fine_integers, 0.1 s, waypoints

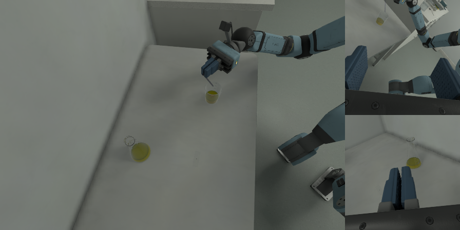R 550 -545 239, 98 15 -8, 15 -99 0, 3. L 615 11 345, -28 -94 -19, -88 18 44, 94. Camera 808 -252 690, -16 -43 -89, -84 53 -10
54982,-54503,23876,-22344,-1771,-20553,338,61550,1079,34509,13727,-11601,5905,9400

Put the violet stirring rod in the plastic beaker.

54015,-54659,18720,-22369,-1768,-20465,0,61561,1072,34505,13729,-11599,5906,9400
